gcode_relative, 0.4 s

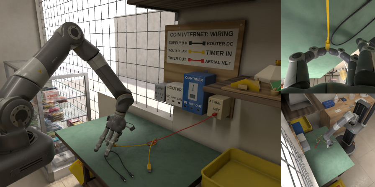R 518 -9 818, -19 21 -96, -96 -23 14, 5, tips 0 -17 158, 30 95 177, 0 11 160, -30 102 174. Camera -170 -693 1384, 79 55 -27, 58 -82 0

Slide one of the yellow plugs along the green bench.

G91 G1 X15.0 Y52.4 Z-0.4 A0.2 B0.2 C-4.7 S0.0
